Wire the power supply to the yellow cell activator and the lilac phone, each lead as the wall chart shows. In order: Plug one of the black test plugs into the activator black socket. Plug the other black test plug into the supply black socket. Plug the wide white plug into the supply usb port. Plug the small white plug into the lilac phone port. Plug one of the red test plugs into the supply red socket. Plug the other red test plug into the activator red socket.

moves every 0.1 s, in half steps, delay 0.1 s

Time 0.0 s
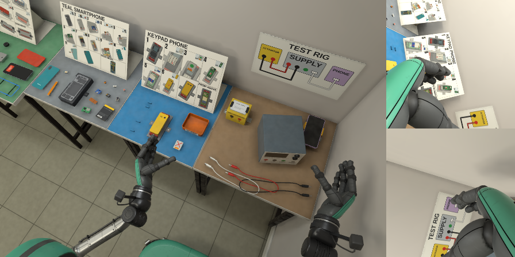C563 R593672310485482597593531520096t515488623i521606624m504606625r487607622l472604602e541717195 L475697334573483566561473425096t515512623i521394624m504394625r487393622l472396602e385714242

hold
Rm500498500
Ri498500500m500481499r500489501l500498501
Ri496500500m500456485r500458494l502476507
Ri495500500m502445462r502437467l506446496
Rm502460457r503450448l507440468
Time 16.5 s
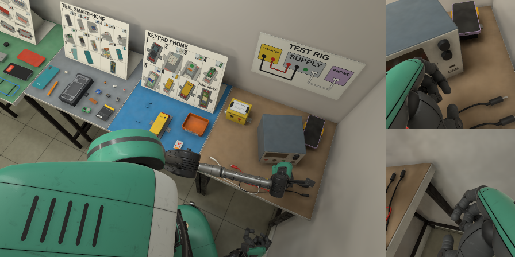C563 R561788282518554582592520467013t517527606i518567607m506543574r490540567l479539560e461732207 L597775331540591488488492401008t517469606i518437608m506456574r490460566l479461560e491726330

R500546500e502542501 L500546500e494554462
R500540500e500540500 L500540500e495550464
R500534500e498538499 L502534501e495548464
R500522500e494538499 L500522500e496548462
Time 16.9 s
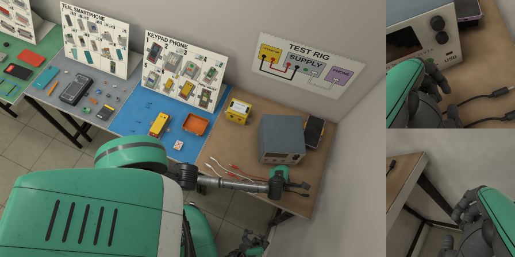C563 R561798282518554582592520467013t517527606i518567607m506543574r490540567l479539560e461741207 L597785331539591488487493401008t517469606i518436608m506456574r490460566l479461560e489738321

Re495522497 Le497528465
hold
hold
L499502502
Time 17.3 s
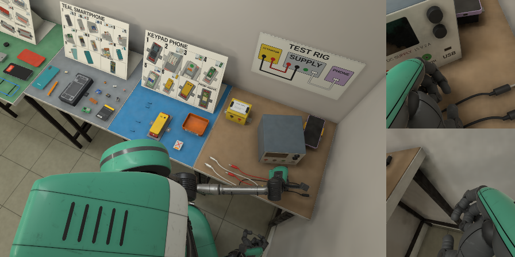C563 R561801282518554582592520466013t517527606i518567607m506543574r490540567l479539560e460746207 L597788331540591488487493401008t517469606i518436608m506456574r490460566l479461560e489744315

L499502502
L505502498
L521506493e522490511
L538508490e540480522
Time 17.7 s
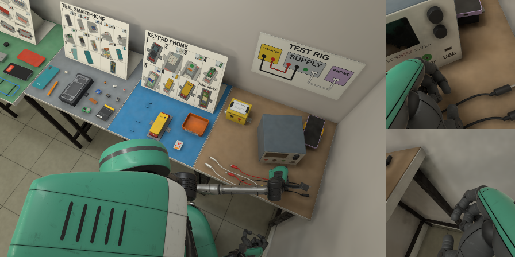C563 R561801282518554582592520467013t517527606i518567607m506543574r490540567l479539560e460746207 L598788331539591489488493401008t517469606i518436608m506456574r490460566l479461560e489744315

L551510487e554468526
L556512485e561460521
L553516488e560456514
L540518491498502499500e547460508
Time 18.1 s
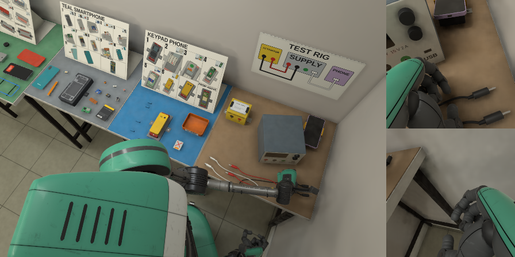C563 R561801282518554582592520466013t517527606i518567607m506543574r490540567l479539560e460746207 L608790329539591489488493401008t517469606i518436608m506456574r490460566l479461560e500737319

L522516495e529474505
R500500500 L508516497e513486504
L500516500500500500500e507494504
L500510500e505494503
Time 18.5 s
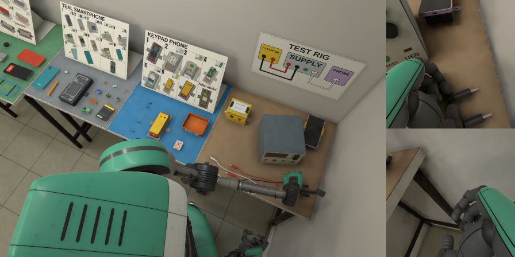C563 R561801282518554582592520467013t517527606i518567607m506543574r490540567l479539560e460746207 L613794328540591488487493401008t517469606i518436608m506456574r490460566l479461560e508731321

L500508500e504496502
hold
hold
Li499499502
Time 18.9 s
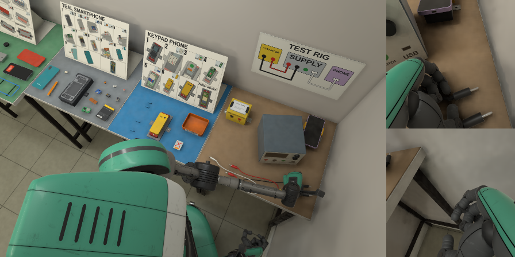C563 R561801282518554582592520467013t517527606i518567607m506543574r490540567l479539560e460746207 L613795328540591489487494401007t517469606i518437606m506456574r490460566l479461560e508730321

Lt500496501i500502502
L499504497t500495500i500503501
Li500504501
Li500505501
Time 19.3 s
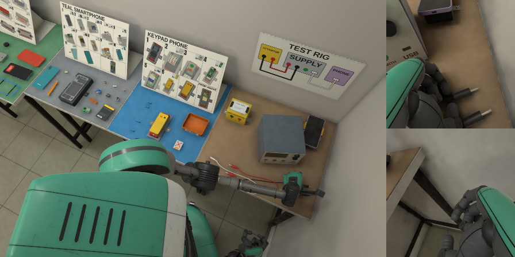C563 R561801282518554582592520467013t517527606i518567607m506543574r490540567l479539560e460746207 L613795328540591489487494401004t517467607i518439607m506456574r490460566l479461560e508730321

Lt500498500
L498504499i500504500
Lt500498500i501505500
Lt500498500
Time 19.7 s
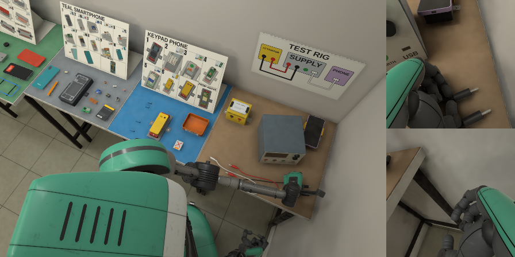C563 R561801282518554582592520467013t517527606i518567607m506543574r490540567l479539560e460746207 L613795328540591489487493401000t517464606i518443608m506457574r490460566l479461560e508730321

Lt500502500i500500501
Lt500498498i500502499m500500499r500500499l500500499
Lt501495497i501505497m500500497r500500497l501500497
hold
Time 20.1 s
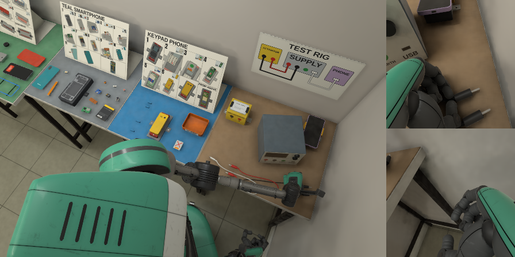C563 R561801282518554582592520467013t517527606i518567607m506543574r490540567l479539560e460746207 L613795328540591489487493401000t517464606i519446608m506456574r490460566l479461559e508731321

Lm500500497r500500497l501499497
Li500503499m500500497r500500497l501500497
R496492503500498500500 L500496500m500500497r500500497l500500498e500500509
R484472514501488498500 L498476499t500495498i500504498m500500497r500500497l500500498e496502522
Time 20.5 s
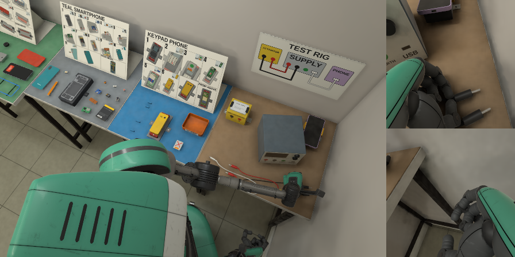C563 R561801282518554582592520467013t517527606i518567607m506543574r490540567l479539560e460746207 L613795328540591489487493401000t518463606i520447607m506456570r490460562l479460555e508731321

R470450525503478499500 L487454503501496498500t500496498i500504498m500500497r500500497l500500498e485512531
R462430532503470499500e530498426 L457442501504486497500i501504498m500500497l500499498e461530530
R461420534503466499500 L428442502504478497500t501495498m500500497r500499498
R466418532504464500500 L413442504504476495500i501505498l500499499
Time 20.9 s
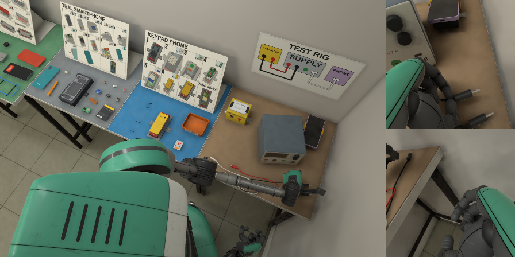C563 R556791287507553584596520480013t517527606i518567607m506543574r490540567l479539560e463746198 L609787328541591491492494401000t518463606i519447607m506456566r490460559l479460553e504734327

R473418532504462502500 L409446509504474495500t501494497i501505497m500499498r500499498l500499499
R479416530502462501500 L405454516504474497500i501506497r499499499
R481416529503462499500 L405464525501474498500r499499499l500499499e438526521
R479416530506462501500 L405476536499476497500r500499499e433522527
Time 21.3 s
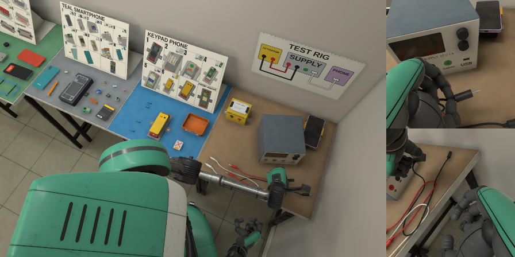C563 R548774293485552584598520506013t517527606i518567607m506543574r490540567l479539560e476746185 L590776330545589501509497400000t518462606i519447607m506455563r490459557l478459551e490742331

R474418530505464503500 L403488544495478496500r500499499
R475430528505468503500 L404496551494480495500r500499499e415520519
R480448522506476501500 L407500557494480495500
R490474511 L411504563493476496500
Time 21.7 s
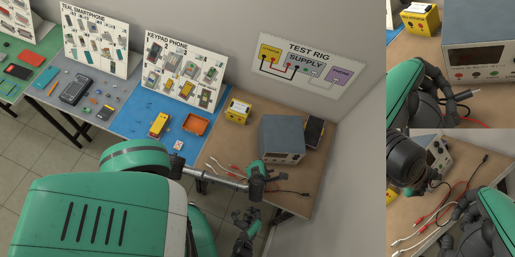C563 R542757299464549579593520531013t517527606i518567607m506543574r490540567l479539560e492744181 L570772338547588506525493403000t518462606i519447607m506455563r490458556l478458551e474747336

R499492502 L417508569495472497500
L431510573496468500500
L443512575496464500500
L455516574496462500500e484498505
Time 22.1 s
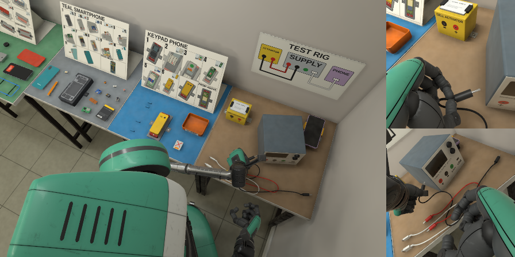C563 R541754300460548578591519536013t517527606i518567607m506543574r490540567l479539560e495744181 L553774353548587510542488410000t518462606i519447608m506455563r490457556l478458551e459748339

L462516573496462503500
L465516572496464503500t500495498i500504498
L466516570496464503500t500496498i500503498
L464516569496462503500t500497499i500502499m500500501r500500501l501500501
